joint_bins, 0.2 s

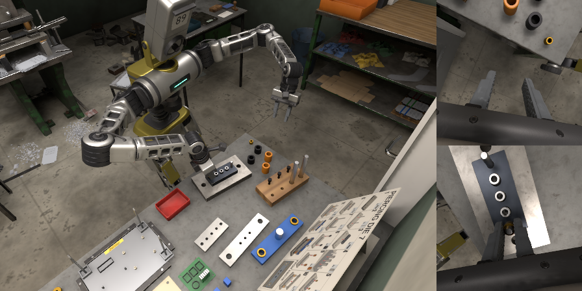R joints 116 53 -125 123 -83 56 -1, 386 -165 71, 11 23 -97, 91 -42 0, 16. L joints 107 55 -106 97 -70 76 -45, 467 226 127, 2 -26 -97, -100 -9 0, 42. Torso joints 387. Base. Camera 836 -658 935, -44 53 -73, 79 61 -3

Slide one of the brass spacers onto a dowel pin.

123 127 128 127 124 127 129 67 121 125 124 152 116 111 153 97 128 128 128 128
